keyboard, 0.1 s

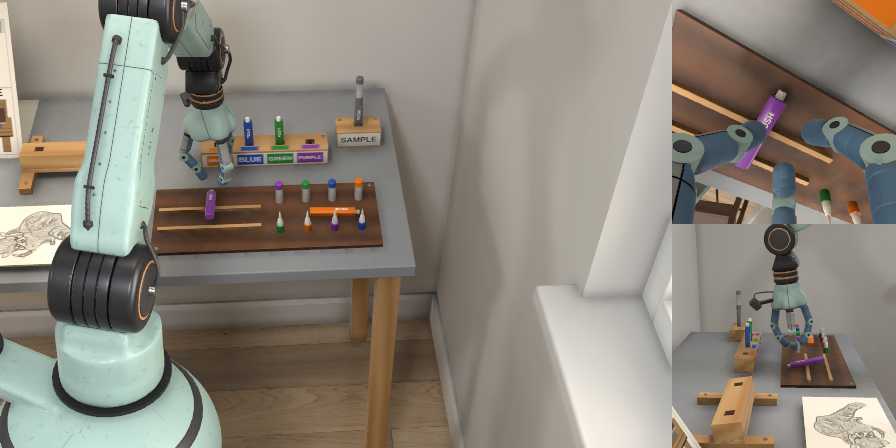R -208 1142 1294, 3 99 -13, 100 -2 7, 31, tips 0 -23 146, 20 12 147, -20 12 147. Base. Camera 2015, 1 70 71, 100 -1 0

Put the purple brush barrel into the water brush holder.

> a1 f2 s1 k1
